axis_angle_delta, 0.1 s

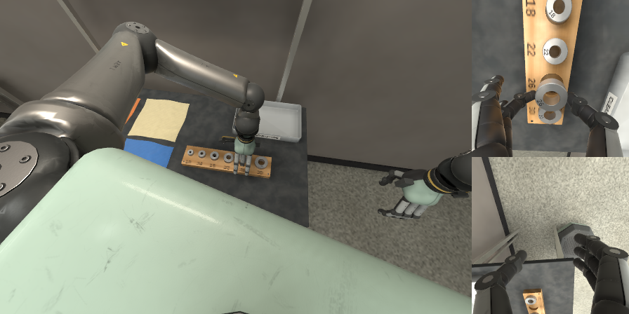R 416 -362 193, -1 0 -100, -97 -24 1, 77, tips 0 -48 145, 23 46 147, 0 47 147, -23 46 147. L 429 122 81, 0 1 -100, 97 23 0, 45, tips 0 34 145, 23 -80 144, 0 -29 146, -23 -77 145. Base. Camera 113 23 736, 41 18 -90, 39 -92 0

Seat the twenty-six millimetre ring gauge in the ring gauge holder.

right rotation: -1.00 0.01 0.03 0.1; gripper: 7.7; thumb: 0.0 0.0 0.0; index: 0.0 0.0 0.0; middle: 0.0 0.0 0.0; ring: 0.0 0.0 0.0
left position: 0.3 -0.3 -1.3; rotation: -0.35 -0.93 0.07 0.3; gripper: 3.0; thumb: 0.0 -2.5 -0.8; index: 0.0 0.0 0.0; middle: 0.0 3.5 -1.4; ring: 0.0 0.0 0.0
